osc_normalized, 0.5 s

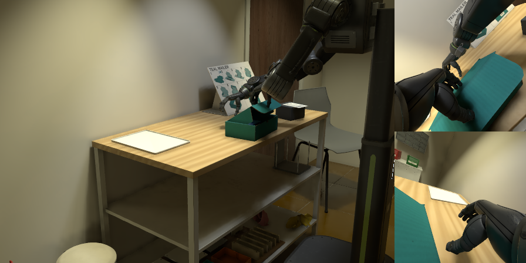R 590 19 892, 2 46 -89, 69 64 35, 57, tips 12 4 105, 17 74 105, 3 74 105, -10 74 103, -23 76 91. L 414 16 952, 6 -1 -100, -98 18 -6, 57, tips 13 -4 104, 18 -74 105, 3 -74 105, -10 -75 102, -23 -76 91. Base. Camera -420 1663 1339, 57 -78 -27, -81 -59 -1

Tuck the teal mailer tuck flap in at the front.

[-0.035, 0.006, -0.037, 0.000, 0.000, 0.000, -0.42, 0.000, 0.000, 0.000, 0.000, 0.000, 0.000, 0.000, 0.000, 0.000, 0.000, 0.000, 0.000, 0.000, 0.000, 0.000, 0.109, 0.003, -0.110, -0.056, -0.256, 0.000, -0.41, 0.000, 0.000, 0.000, 0.000, 0.000, 0.000, 0.000, 0.000, 0.000, 0.000, 0.000, 0.000, 0.000, 0.000, 0.000, 0.000, 0.000, 0.000]
